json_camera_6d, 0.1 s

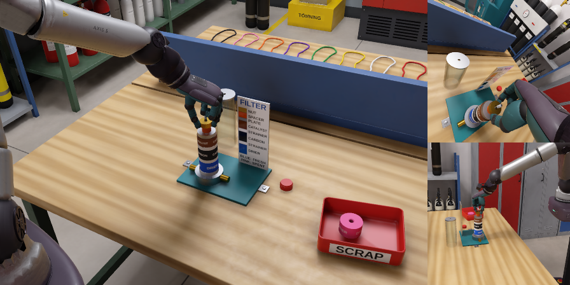R -17 -47 1066, 3 81 58, 99 -8 7, 12, tips 15 28 124, 16 64 126, 7 45 62, -10 43 56, -22 42 51. Base. Camera 762, -5 -81 -59
{"arm": {"position": [-0.017, -0.047, 1.066], "rotation": [-0.102, -0.577, 0.810, 0.994, -0.084, 0.066], "gripper": 0.012, "thumb": [0.015, 0.028, 0.124], "index": [0.016, 0.064, 0.126], "middle": [0.007, 0.045, 0.062], "ring": [-0.010, 0.043, 0.056], "little": [-0.022, 0.042, 0.051]}, "base": [0.000, 0.000, 0.000]}

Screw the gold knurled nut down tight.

{"arm": {"position": [-0.021, -0.049, 1.068], "rotation": [0.560, -0.511, 0.652, 0.827, 0.296, -0.478], "gripper": 0.000, "thumb": [0.019, 0.049, 0.118], "index": [0.019, 0.042, 0.118], "middle": [0.007, 0.045, 0.062], "ring": [-0.010, 0.044, 0.055], "little": [-0.021, 0.042, 0.051]}, "base": [0.000, 0.000, 0.000]}
